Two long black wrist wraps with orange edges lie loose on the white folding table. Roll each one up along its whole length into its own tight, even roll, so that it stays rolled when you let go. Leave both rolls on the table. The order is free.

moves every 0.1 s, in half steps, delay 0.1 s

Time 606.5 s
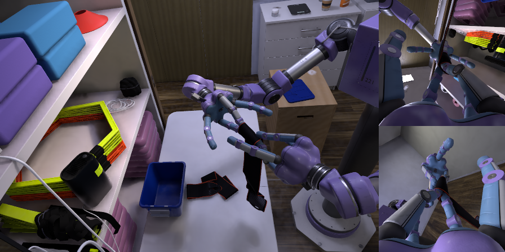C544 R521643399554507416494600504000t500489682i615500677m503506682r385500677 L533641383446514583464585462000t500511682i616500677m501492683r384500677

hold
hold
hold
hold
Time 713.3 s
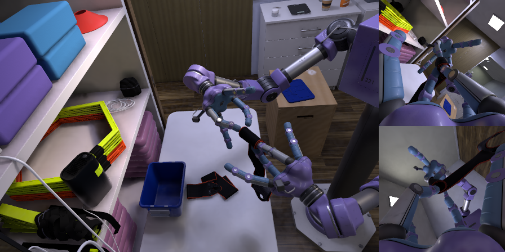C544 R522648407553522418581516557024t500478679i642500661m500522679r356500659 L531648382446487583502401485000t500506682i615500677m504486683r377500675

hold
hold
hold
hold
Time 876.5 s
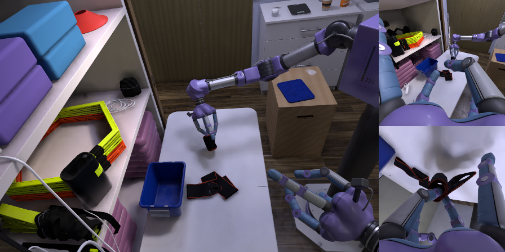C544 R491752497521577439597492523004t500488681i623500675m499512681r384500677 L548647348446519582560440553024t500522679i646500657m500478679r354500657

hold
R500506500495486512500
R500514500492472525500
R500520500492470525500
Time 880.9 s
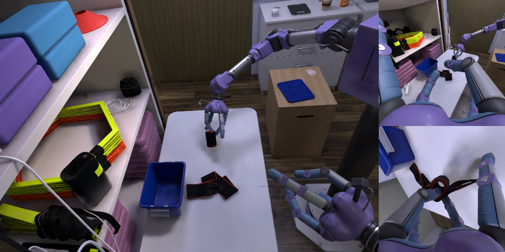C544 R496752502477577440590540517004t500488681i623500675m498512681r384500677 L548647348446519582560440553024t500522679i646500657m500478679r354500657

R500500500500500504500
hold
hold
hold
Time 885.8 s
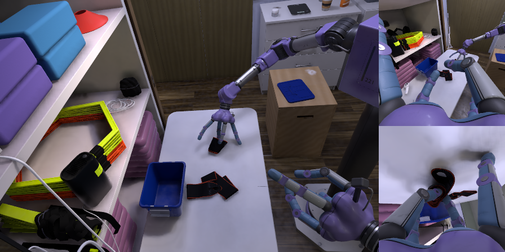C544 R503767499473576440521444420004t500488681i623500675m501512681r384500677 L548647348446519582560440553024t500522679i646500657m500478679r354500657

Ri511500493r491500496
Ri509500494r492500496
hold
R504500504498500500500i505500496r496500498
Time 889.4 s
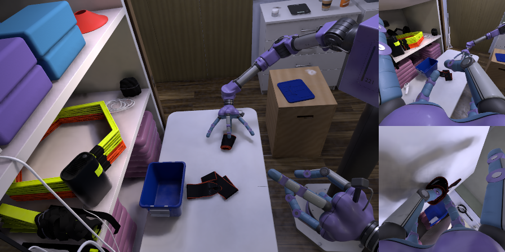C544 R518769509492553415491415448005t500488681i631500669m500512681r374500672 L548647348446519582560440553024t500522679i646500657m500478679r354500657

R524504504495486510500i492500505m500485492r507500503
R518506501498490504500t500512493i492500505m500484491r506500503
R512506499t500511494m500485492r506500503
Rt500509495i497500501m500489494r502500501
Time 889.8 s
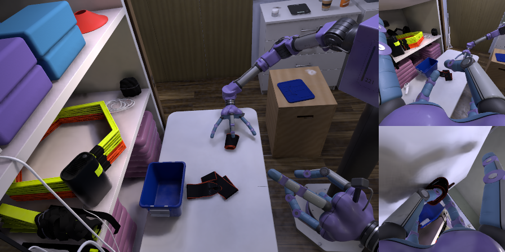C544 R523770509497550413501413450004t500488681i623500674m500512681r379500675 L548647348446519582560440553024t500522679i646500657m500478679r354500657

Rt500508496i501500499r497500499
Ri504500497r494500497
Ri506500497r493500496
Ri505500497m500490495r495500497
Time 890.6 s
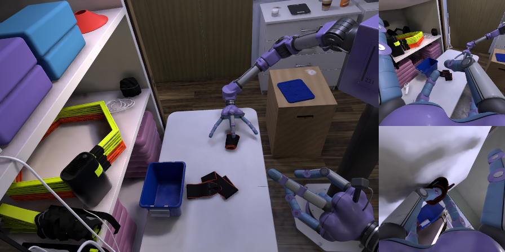C544 R523770509497552415501414448008t500485679i635500666m500513679r365500666 L548647348446519582560440553024t500522679i646500657m500478679r354500657

R499494492520502496500t500493499i508500494m499509500r492500493
R499496490520502496500t500499499m500504500
R499496490520502496500r497500497
R499496490518500499500t500501500
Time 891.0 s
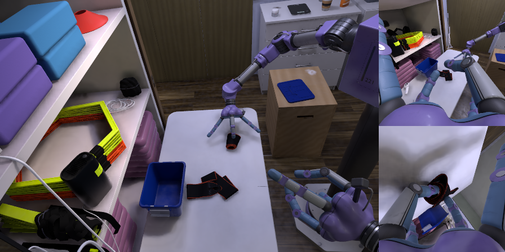C544 R523770508497563423497422437025t500477679i646500657m500522678r358500661 L548647348446519582560440553024t500522679i646500657m500478679r354500657

Rt500502499m500497499r496500497
R500500498504500500500t500501500m500499500r495500496
R500500500r497500497
Rm500501501r499500499
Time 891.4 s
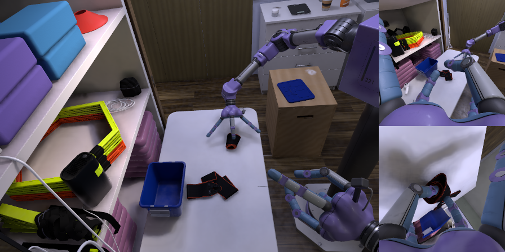C544 R523770507498568427497427432023t500479679i646500658m500521678r354500658 L548647348446519582560440553024t500522679i646500657m500478679r354500657

hold
Rr498500498
hold
Rt500492500m500508500
R500498498
R500496494t500493500
R500496494
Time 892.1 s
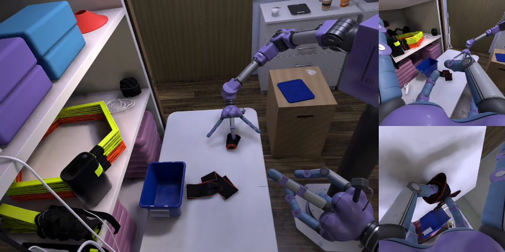C544 R523770506498568427497427432034t500473679i646500658m500527679r356500659 L548647348446519582560440553024t500522679i646500657m500478679r354500657

R500496498
R502496502
R505498510
R506500520500498500500
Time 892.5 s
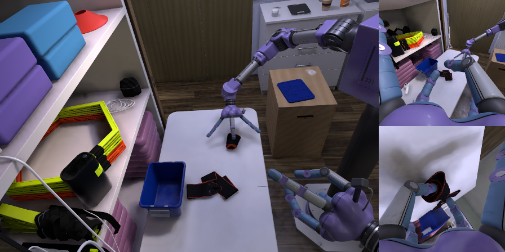C544 R523769506498568427497427432040t500470679i646500658m500530679r356500659 L548647348446519582560440553024t500522679i646500657m500478679r354500657

R504500530500494500500
R507500536500488500500
R509494535500482500500
R509488535500478500500
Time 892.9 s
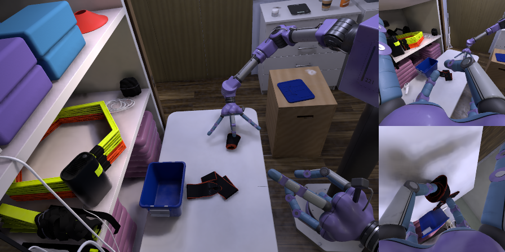C544 R525769511501568427500427432040t500470679i646500658m500530679r356500659 L548647348446519582560440553024t500522679i646500657m500478679r354500657

R508478529500472500500
R506462522500468500500
R503448512500468498500
R502436500500472498500
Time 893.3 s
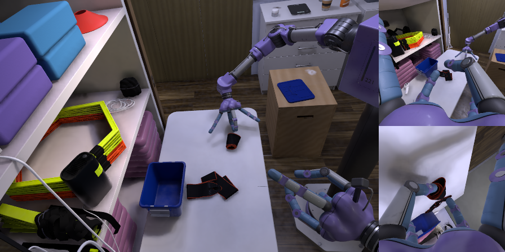C544 R527765517512568428512427433040t500470679i646500658m500530679r356500659 L548647348446519582560440553024t500522679i646500657m500478679r354500657

R500446494500480500500
hold
R502494498
hold
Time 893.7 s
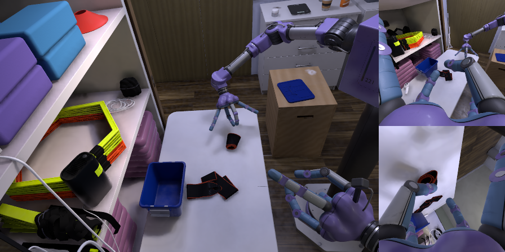C544 R527754518525569432523427435040t500470679i646500658m500530679r356500659 L548647348446519582560440553024t500522679i646500657m500478679r354500657

hold
R493502491t500494500m500506500
R484506477t500482500m500518500
R477508462500504498500t500479500m500524500
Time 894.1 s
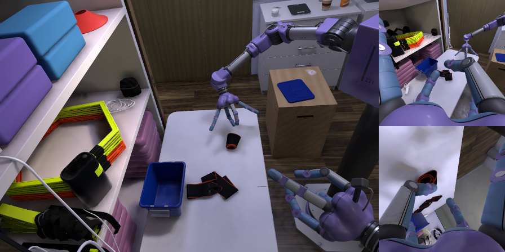C544 R527754517525568432523427436040t500470679i646500658m500530679r356500659 L548647348446519582560440553024t500522679i646500657m500478679r354500657

R474510454504512496500t500482500
R479510458513534489500
R485508465523556482500
R488508473526566480500
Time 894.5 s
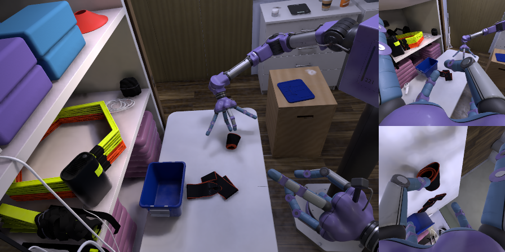C544 R522756508520570431512429431087t500447679i646500658m500553679r356500659 L548647348446519582560440553024t500522679i646500657m500478679r354500657

R492506477523562482500
R494504480521556484500
R497504482519552484500
R497504484519550484500
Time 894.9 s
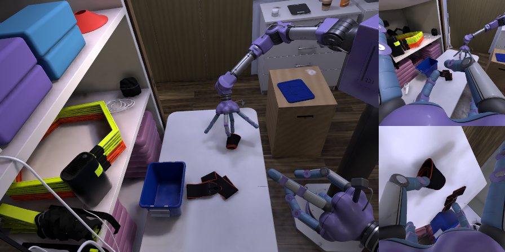C544 R519757504502580440469443424089t500446679i646500658m500554679r356500659 L548647348446519582560440553024t500522679i646500657m500478679r354500657

R499504490519546484500
R503504492517544485500
R503504492517544485500
R504504496517546485500
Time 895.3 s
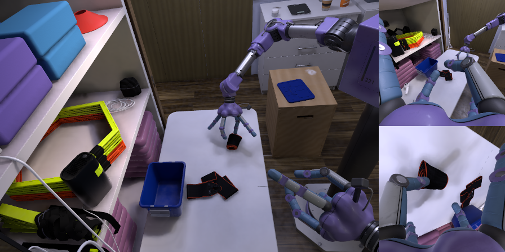C544 R519759502492588452438458433089t500446679i646500658m500555679r356500659 L548647348446519582560440553024t500522679i646500657m500478679r354500657

R504502502519550484500
R508500505521554484500
R509498507521554482500
R511498511521556482500
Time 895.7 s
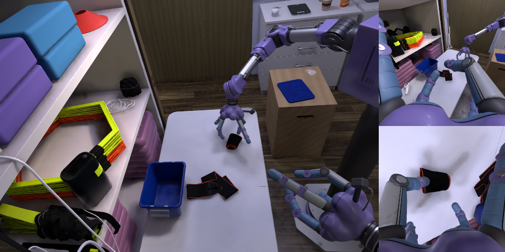C544 R520759502488594468414475456089t500446679i646500658m500555679r356500659 L548647348446519582560440553024t500522679i646500657m500478679r354500657

R515500515523560480500
R517500517524564478500
R515500515525560480500
R513500515523554482500
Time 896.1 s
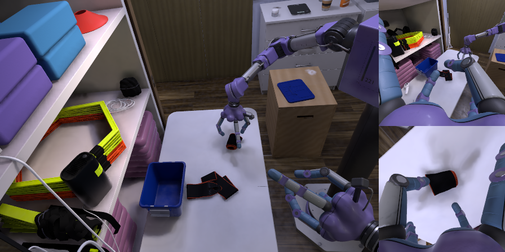C544 R522759505492599485401490489089t500446679i646500658m500555679r356500659 L548647348446519582560440553024t500522679i646500657m500478679r354500657

R511500511515536487500
R506502504508516493500
hold
hold
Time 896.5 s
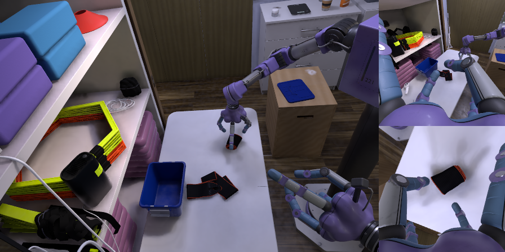C544 R525759508500600500402500522089t500446679i646500658m500555679r356500659 L548647348446519582560440553024t500522679i646500657m500478679r354500657

hold
hold
R500502498500502500500
R501514484500516500500
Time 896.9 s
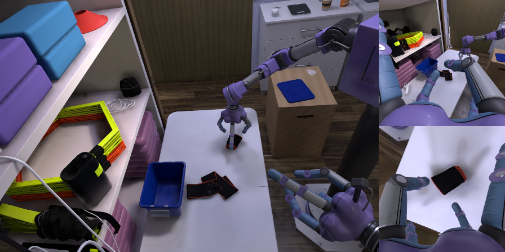C544 R525759508500600500402500522089t500446679i646500658m500555679r356500659 L548647348446519582560440553024t500522679i646500657m500478679r354500657

R502528472502528502500
R504544476502522506500
R503554490503510508500
R502556500503502508500
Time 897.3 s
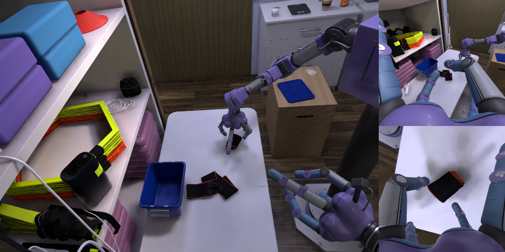C544 R525766504498600501407498536089t500446679i646500658m500555679r356500659 L548647348446519582560440553024t500522679i646500657m500478679r354500657

R502546500
R502530500500498504500
R500518502500500504500t500501500m500499500r498500498
Rt500504499i499500501m500494499r499500499
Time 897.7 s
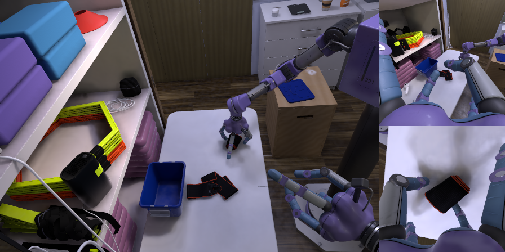C544 R525775504495600502407494536089t500446679i646500658m500555679r356500659 L548647348446519582560440553024t500522679i646500657m500478679r354500657

R498502500500500502500t500505500i500500499m500495500r498500498
Rt500501500m500499500
R498500500t500503499i499500500m500496499r498500498
R498500500t500504500i503500497m500496500r497500497
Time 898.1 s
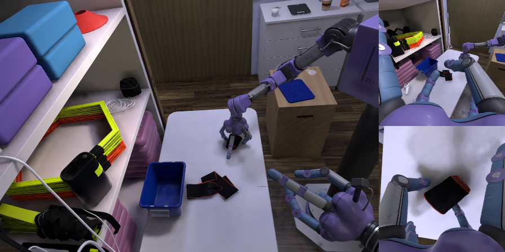C544 R525775504494600503407493536082t500449679i642500661m500551679r357500660 L548647348446519582560440553024t500522679i646500657m500478679r354500657

R496500502502500502500
Rt500503501m500496501
R498500500t500504500m500496500
R496500500t500505500m500495500
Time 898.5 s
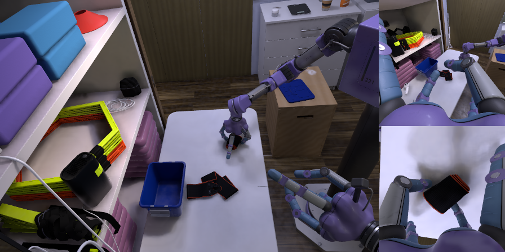C544 R524775504493600503407492536073t500454679i642500661m500546679r358500661 L548647348446519582560440553024t500522679i646500657m500478679r354500657

R494500502500500502500t500505500m500495500
Rt500505500m500495500
R496500502t500505500m500495500
R494500502t500505500m500495500
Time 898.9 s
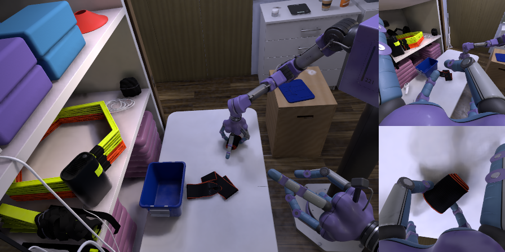C544 R524775505492600504407491536061t500460679i642500661m500540679r358500661 L548647348446519582560440553024t500522679i646500657m500478679r354500657

R494500502t500503499i503500497m500495498r497500497
R496500500500500502500t500505498i499500501m500492497r501500501
R496500500t500505498i496500503m500492497r505500504
Ri495500504r506500505
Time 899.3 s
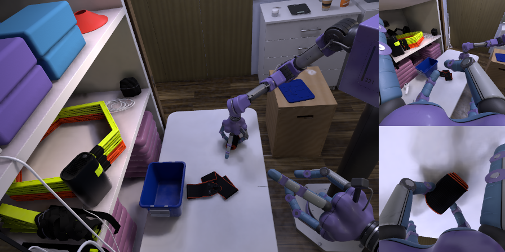C544 R522775505491600504407490536049t500465678i640500663m500534677r359500662 L548647348446519582560440553024t500522679i646500657m500478679r354500657

Ri495500504r506500505
Ri497500502r505500504
Rt500501500
hold
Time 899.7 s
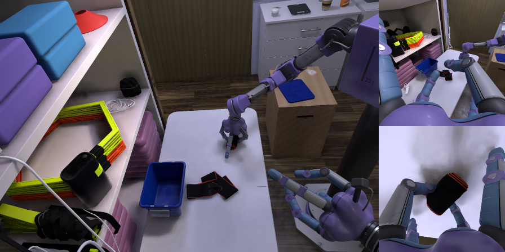C544 R522775505491600504407490536042t500468677i633500668m500530676r366500667 L548647348446519582560440553024t500522679i646500657m500478679r354500657

Rt500501500i497500502r502500501
Ri496500502m500498500
Ri498500501m500499500r499500499
R502500500t500498501i506500495m500503502r493500495
R504500498500500498500t500493501i515500489m500509502r488500491
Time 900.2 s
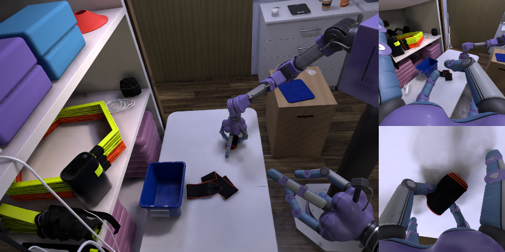C544 R522775505491600504407490536041t500468677i629500671m500529676r368500669 L548647348446519582560440553024t500522679i646500657m500478679r354500657

Rt500492501i515500488m500511502r489500491
R502500500498500496500t500490501m500513501
R502498500498500496500t500494501m500508501r496500496
R502498498498500496500t500494501i502500498m500507501
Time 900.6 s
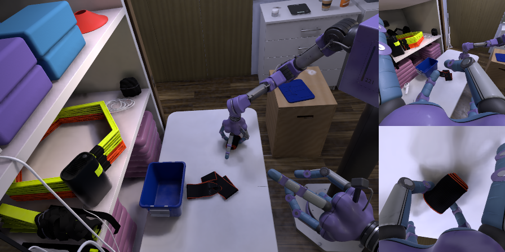C544 R523775505493600503407492536060t500460678i644500659m500540678r357500660 L548647348446519582560440553024t500522679i646500657m500478679r354500657

R504498498500500496500t500496500m500504500
R504498500500500494500t500495500m500505500r499500499
R504498500497500492500
R502496498495500490500t500495500m500505500
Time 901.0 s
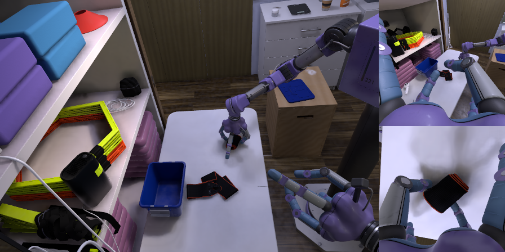C544 R524775505496600502407496536074t500453679i646500657m500547679r355500658 L548647348446519582560440553024t500522679i646500657m500478679r354500657

R504494498495500488500
R502492500495500482500t500496500m500503500
R498490502492500477500t500498500m500502500
R492486503488500471500t500501500m499500500
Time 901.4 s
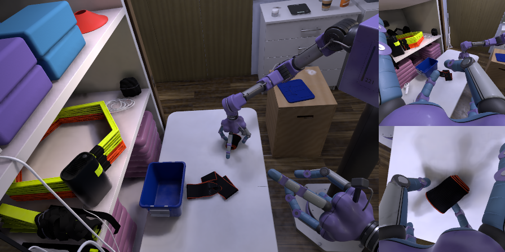C544 R525774504505600499407505536084t500448679i646500657m500551679r354500658 L548647348446519582560440553024t500522679i646500657m500478679r354500657

R488484503487500467500t500501500m500499500
R486486505487502463500t500502499i500500501m500497499
R486490505487500463500t500505499i497500503m500492498r504500503
R484492505487500467500t500501500i500500501m500499500r499500500
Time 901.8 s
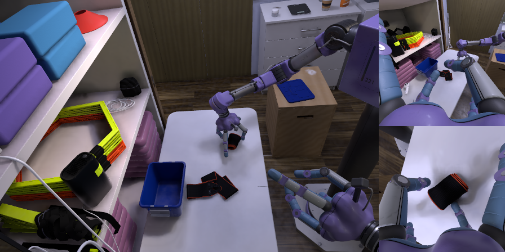C544 R524771505528595489411530535083t500449679i646500657m500551679r354500658 L548647348446519582560440553024t500522679i646500657m500478679r354500657

R484494505490500473500t500503499i498500502m500496499r501500501
R486496505492500477500t500503501i502500499m500498501r498500498
R488498505494500480500m500497501
R492500503497500488500t500503501m500497501
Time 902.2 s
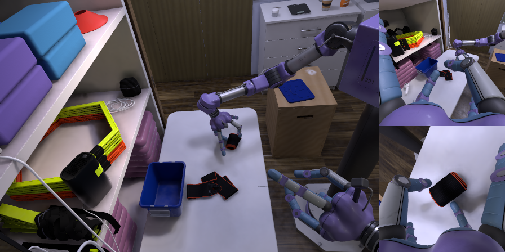C544 R521769506548586481420552531074t500453678i645500658m500546678r355500658 L548647348446519582560440553024t500522679i646500657m500478679r354500657

R496500500t500502499m500497499r499500500
R498500500500500500500t500506498i498500501m500492498r502500502
R500500500t500501500i501500499m500499500r500500501
Ri503500497m500501501
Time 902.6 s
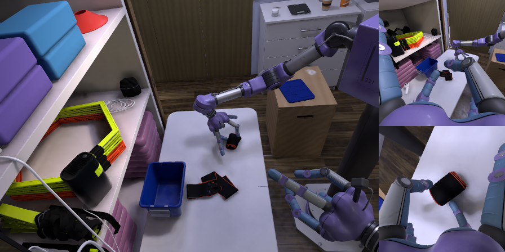C544 R520769506553582480423557530068t500456678i645500659m500543678r353500657 L548647348446519582560440553024t500522679i646500657m500478679r354500657

R500500500500500500500t500502501i504500496m500498501
R496504500500500496500t500504501
R494506498497500492500t500505500m500496500
R494506496498500496500t500505500m500495500
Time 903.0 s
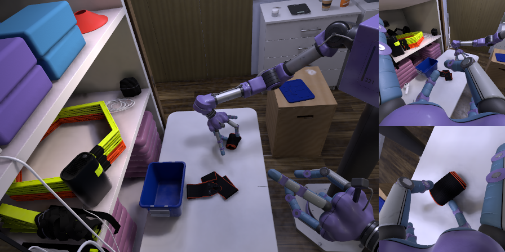C544 R520769506554582480424558530061t500459679i642500661m500540679r354500658 L548647348446519582560440553024t500522679i646500657m500478679r354500657

R496506494500500502500t500506500
R500506494505500510500m500495500
R502506494505500514500t500503499m500496499r501500501
R506506496505500518500t500505497i502500498m500491497r504500504
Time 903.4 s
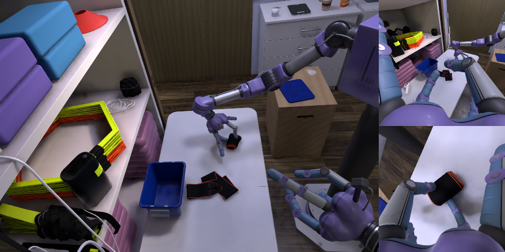C544 R519770505553582480424557530050t500466679i641500662m500535679r354500658 L548647348446519582560440553024t500522679i646500657m500478679r354500657

R508506495507500517500t500501500i503500497m500499500r500500499
R510504495508500519500t500499501i505500495r499500499
R508504497508500519500t500501500i505500496m500499500r499500499
R506504500505500518500t500505498i501500499m500494498r502500502
